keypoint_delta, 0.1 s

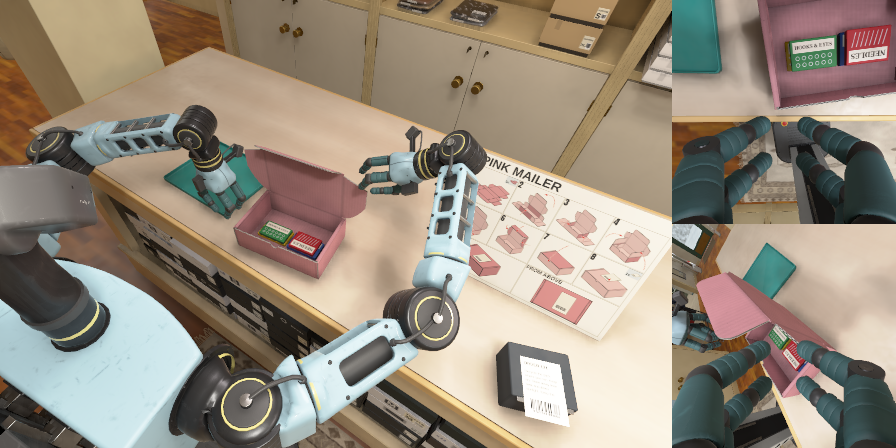R 87 550 612, -68 63 37, 73 62 28, 22, tips 19 -19 131, 19 19 131, -19 19 131, -19 -19 131. L -248 632 606, 6 100 3, 83 -3 -56, 22, tips 18 19 131, 19 -19 131, -19 -19 130, -19 19 131. Base. Camera 1701, 2 75 66, 100 -2 0

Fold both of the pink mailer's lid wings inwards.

R493494511512529475521514500t500499500i500500500m500500500r500499500 L459480526520495491534499518t500501500i500500500m500500500r500500500 B500500500
